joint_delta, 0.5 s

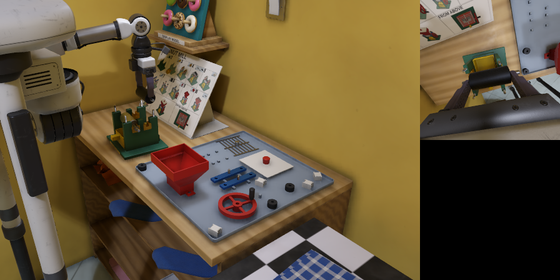R joints -85 101 78 106 76 97 -13, 651 235 218, 2 -1 -100, -19 -98 0, 85. Torso joints 627. Base. Camera -77 -887 693, 61 65 -46, 73 -68 1

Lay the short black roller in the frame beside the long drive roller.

R465461546518553468540490 B500500500
